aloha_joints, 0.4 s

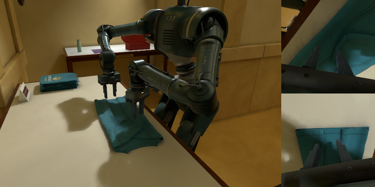R joints 81 39 -107 116 73 -74 -16, 363 -133 46, 0 -1 -100, -99 -12 0, 40. L joints 43 43 -68 127 56 -98 14, 314 140 50, 0 -1 -100, 87 49 0, 41. Torso joints 418. Base. Camera 623 878 465, -37 -85 -37, -92 40 -1
[0.752, 0.744, -1.191, 2.213, 0.978, -1.718, 0.251, 0.37, 1.415, 0.678, -1.870, 2.026, 1.277, -1.286, -0.283, 0.37, 0.418, 0.000, 0.000, 0.000]

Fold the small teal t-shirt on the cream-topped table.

[0.782, 0.651, -1.196, 2.225, 0.988, -1.794, 0.512, 0.37, 1.455, 0.685, -1.871, 2.008, 1.319, -1.286, -0.570, 0.37, 0.418, 0.000, 0.000, 0.000]
